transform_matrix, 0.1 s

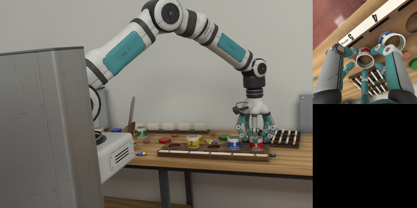R 560 -406 66, 0 0 -100, 100 3 0, 58, tips 0 -37 146, 35 -11 146, 22 30 146, -22 30 146, -36 -11 146. Base. Camera -591 -510 427, 91 38 -18, 37 -92 -9
matrix: -0.029 1.000 -0.001 0.560 1.000 0.029 0.002 -0.406 0.002 -0.001 -1.000 0.066; gripper: 0.058; thumb: 0.000 -0.037 0.146; index: 0.035 -0.011 0.146; middle: 0.022 0.030 0.146; ring: -0.022 0.030 0.146; little: -0.036 -0.011 0.146
base: 0.000 0.000 0.000

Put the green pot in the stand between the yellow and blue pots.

matrix: -0.029 1.000 -0.001 0.562 1.000 0.029 0.001 -0.398 0.001 -0.001 -1.000 0.093; gripper: 0.064; thumb: 0.000 -0.041 0.146; index: 0.038 -0.012 0.146; middle: 0.024 0.033 0.146; ring: -0.024 0.033 0.146; little: -0.038 -0.012 0.146
